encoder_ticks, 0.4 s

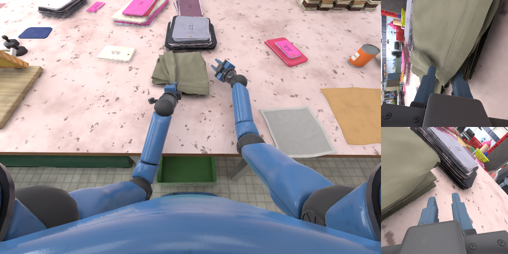R joints 1 34 62 49 -31 -100, 834 -141 70, 90 37 -24, 42 -53 74, 26. L joints -16 10 105 -11 -50 -75, 667 76 62, 90 -12 -42, -42 -2 -91, 30. Torso joints 491. Base. Head 0 60. Camera 97 0 651, 50 0 -87, 0 -100 0
2057,2437,2753,2601,1700,913,26,1862,2161,3243,1928,1475,1193,30,491,0,0,2048,2048,2732

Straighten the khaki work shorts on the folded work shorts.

2057,2437,2753,2601,1700,913,26,1861,2160,3248,1927,1472,1193,30,491,0,0,2048,2047,2732
